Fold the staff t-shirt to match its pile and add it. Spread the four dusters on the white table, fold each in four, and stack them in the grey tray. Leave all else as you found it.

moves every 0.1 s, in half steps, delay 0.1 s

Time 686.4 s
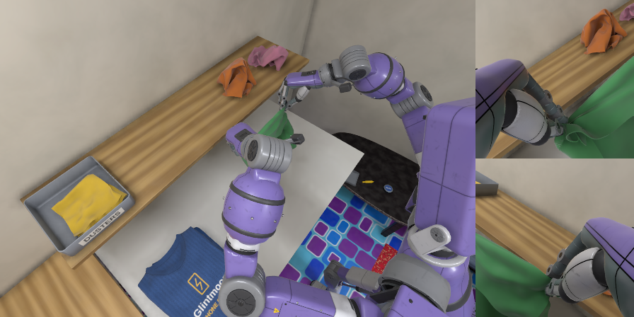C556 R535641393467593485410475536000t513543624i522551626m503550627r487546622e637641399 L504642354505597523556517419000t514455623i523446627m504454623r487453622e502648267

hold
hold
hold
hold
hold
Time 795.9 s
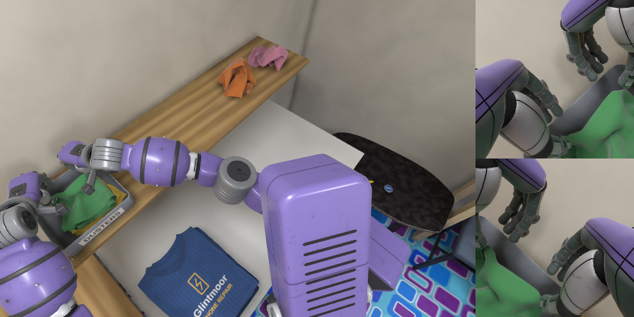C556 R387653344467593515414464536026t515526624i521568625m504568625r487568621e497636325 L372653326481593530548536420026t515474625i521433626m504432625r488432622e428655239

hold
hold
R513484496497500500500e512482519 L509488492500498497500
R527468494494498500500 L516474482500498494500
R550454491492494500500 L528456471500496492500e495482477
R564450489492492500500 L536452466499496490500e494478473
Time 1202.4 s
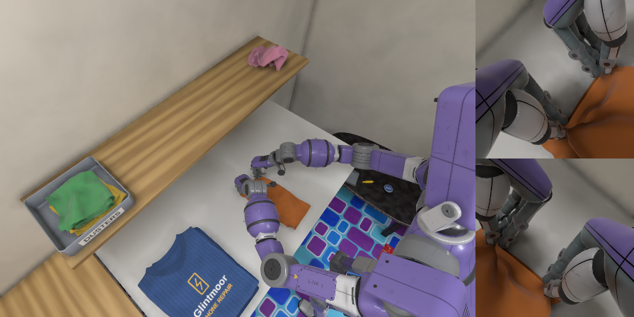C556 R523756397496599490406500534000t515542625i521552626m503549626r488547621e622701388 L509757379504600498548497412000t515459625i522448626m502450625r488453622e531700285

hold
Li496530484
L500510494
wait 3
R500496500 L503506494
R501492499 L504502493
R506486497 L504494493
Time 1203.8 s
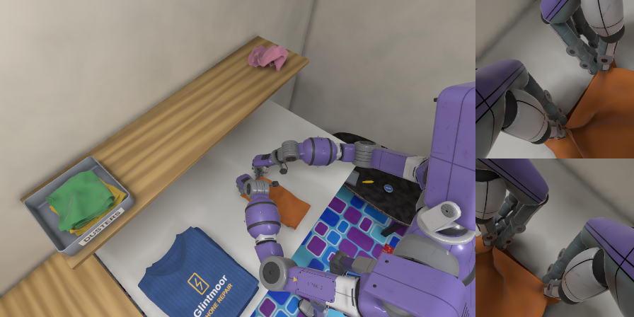C556 R524752396496599490406500534000t515542625i521552626m505549626r488547621e624700389 L510754377504600498548496412000t514458625i522447626m502450624r488453622e530700282

R506484497 L506484494
R506488497t503525488i500482492m500491495 L504488496
Rt504530485i499479490m500490494
Rt505533482i500477489m500489494
Rt506537479i499474487m501488493
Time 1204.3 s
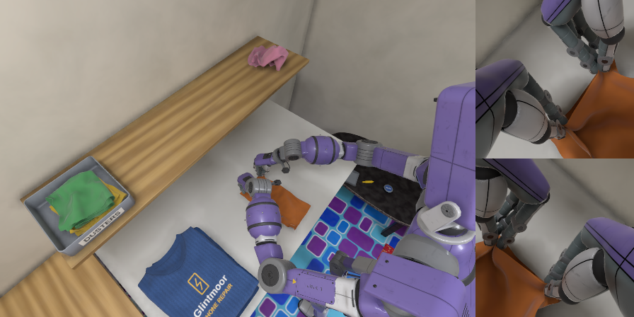C556 R526748395496599490406500534000t514542624i519553626m504549626r488547621e626700390 L512750376504600498548496412000t514458625i522447626m502450624r488453622e529699281

Rt503530484i498479490m500489494
Rt502523490i498484493m500492496
R499504501t502521491i498485494 L500504500
R499510501 L500508500
R497516503t503525488i501481492m500492495 L500516500
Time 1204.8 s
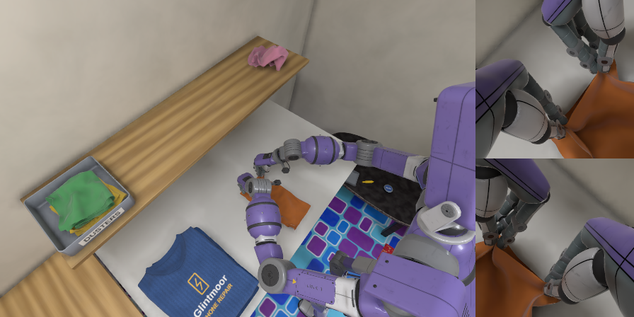C556 R526749395496599490406500534000t515542624i518554626m505548626r488547621e625700390 L512750376504600498548496412000t514458625i522447626m502450624r488453622e529699281

R497520503t502529485i499479490m500491494 L501520499
R497520503t500522490i498483493m500493496 L503522500
R496520501t499521491i496485494m501496498 L503520500
R496518501 L501516501
R497514500t497522491m501497499 L501512501
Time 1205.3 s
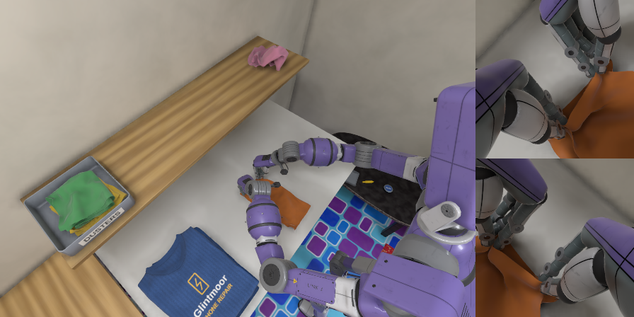C556 R525753396497599490406500534000t520542624i527551626m503544623r488547621e624701389 L512754376504600497548496412000t514458625i522447626m502450624r488453622e530701281

L501508499
Ri495484494
hold
hold
Ri499482493
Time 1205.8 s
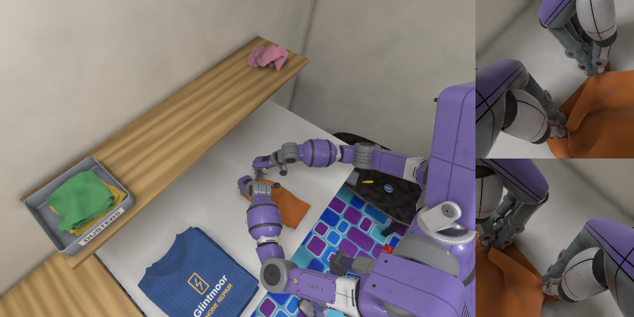C556 R524755396496599490406500534000t517543625i521553626m503544624r488547621e624701388 L512755376504600498548496412000t514458625i522447626m502450624r488453622e531701281

Rt501526488i500479492m501495498
Rt502531485i500478490m502493496 L500506500
Rt503535481i500476489m502492495
Rt503536480i499474488m502493495 L500500500
hold
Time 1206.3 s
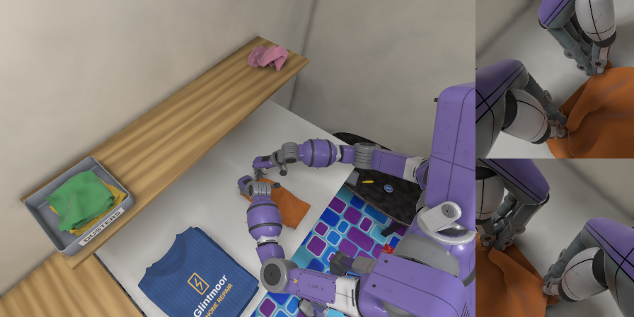C556 R524755396497599490406500534000t517543625i521554627m504543623r488547621e624701388 L512755376504600498548496412000t514458625i522447626m502450624r488453622e531701282

R500500500 L499502499
hold
hold
hold
L500500500
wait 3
Rt502533482i496474488m500499500
Rt501526487i497479491m500501501 Lt506463479i497524488m503508495r499497501
Rt500520491i497483493m500502502 Lt503487493i499506497m502497499r499490501
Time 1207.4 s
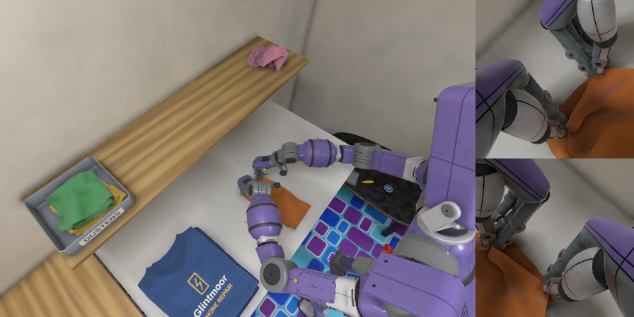C556 R525755396496599490406500534000t517545624i522553627m505538620r488547621e624701388 L512755376504600497548496412000t514458625i522447626m502450624r488453622e531701282

Lt501512499i499488499m501486500r499481500
Ri499481493 Lt501518500i499483500m501485501r500485500
Rt502523490i502478492 Lt501521500i499482498m502483501r501492499
Rt502520491i504479492 Lt500512500i500490499m501492501r501493500
Lt500503500i500498499
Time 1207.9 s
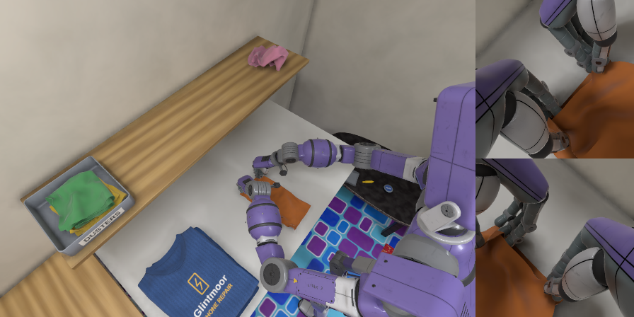C556 R525755396496599490406500534000t517544624i518557627m505539622r488547621e624701388 L512755376504600497548496412026t515473624i521431626m504433625r487436622e531701282

Li500502500
Lt500495500i500499500r500501500
Rt502521491 Lt501491499i500501500m500502499r500503500
Lt501486497i500504499m500503499
Rt502526488i502478491m500500499 Lm500503499
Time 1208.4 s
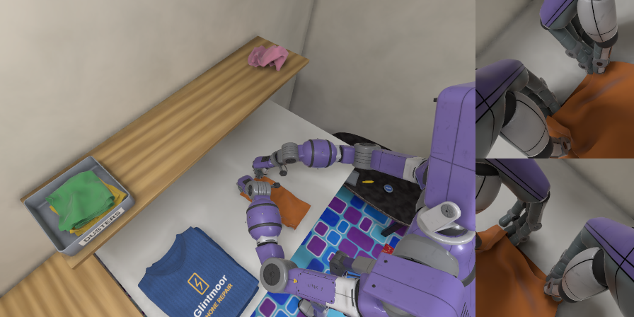C556 R524755396496599490406500534000t516544624i517555627m505540622r488547621e624701388 L512755376504600497548496412028t515473624i521429625m504430625r488432622e531701282

Rt503530485i502475490m500498499 Lt500495499i500503500m500502500r500501500
Rt503534481i500472487m500497498 Lt500502501i500500501r500502500
Rt502529485i498474489m500498499 Lt499504502i500498501
Rt501524488i498477491m500500499 Lt499504501r500502500
Rt501520491i497480492m500501501 Li500499500m500501500r500502500
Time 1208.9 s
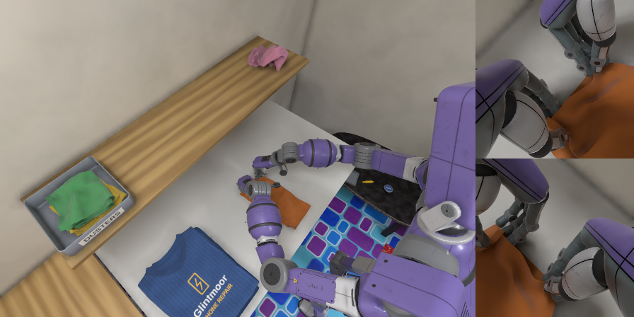C556 R525755396497599490406500534000t517546624i523555627m505539621r488547621e624701388 L512755376504600497548496412017t516465623i521432625m504433625r488435622e531701282

Rt501518492i497482493m500502501 Lt500502500
Rt501518492 Lt500502501
hold
Ri493486494
Ri493490496 Lt500501500
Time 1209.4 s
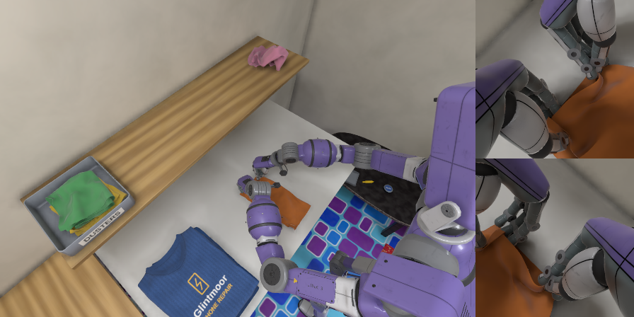C556 R525755396496599490406500534000t516548623i527548625m505540621r488547621e624701388 L512755376504600497548496412021t515469624i521431625m504434625r488437622e531701282

Ri495490496
Ri498489495
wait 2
Li500499500
Rt504514494
R499494501499498499500t504504497i500497498m499511505r499506501 L500502500496502496500t500502500m500499500r500499500
